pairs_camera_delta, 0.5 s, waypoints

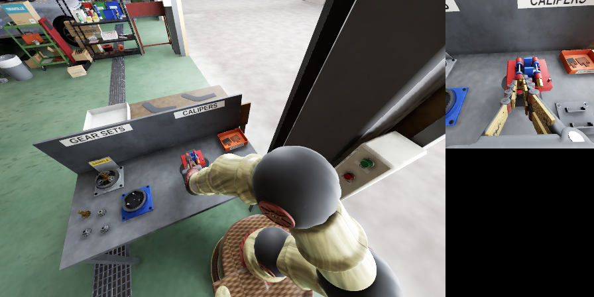R -178 95 832, -28 -14 95, 92 -30 23, 12. Camera 931, 0 -62 -78

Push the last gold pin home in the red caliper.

position x=-1 y=+0 z=+0 rotation rx=+0.6 ry=-0.2 rz=+0.2 grip=-12
